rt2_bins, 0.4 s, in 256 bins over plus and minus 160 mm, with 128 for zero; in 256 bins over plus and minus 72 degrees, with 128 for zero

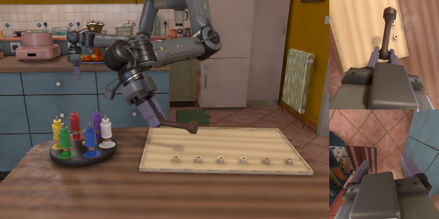R 497 -261 908, 0 0 -100, 0 -100 0, 94. L 288 683 957, -42 37 -83, 66 75 0, 30. Base. Camera 484 1438 1247, -26 -91 -31, -96 28 -1

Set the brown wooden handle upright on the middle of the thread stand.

0 128 128 128 128 128 128 0 142 124 154 132 119 132 202 128 128 128
